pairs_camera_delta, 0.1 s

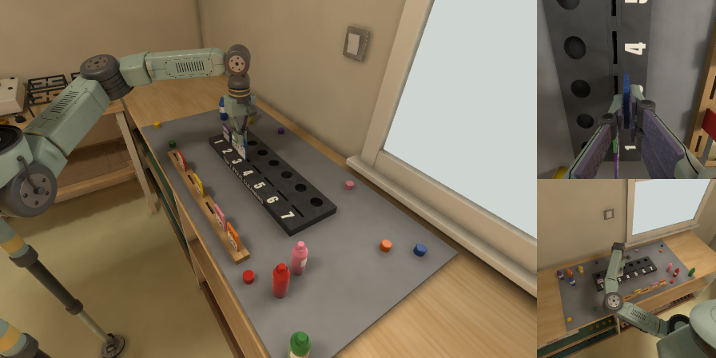R -89 -134 897, -2 78 63, -84 32 -43, 5. Base. Camera 606, 2 -77 -64

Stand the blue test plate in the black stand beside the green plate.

position x=+8 y=-2 z=+23 rotation rx=+0.6 ry=+0.3 rz=-0.2 grip=-5
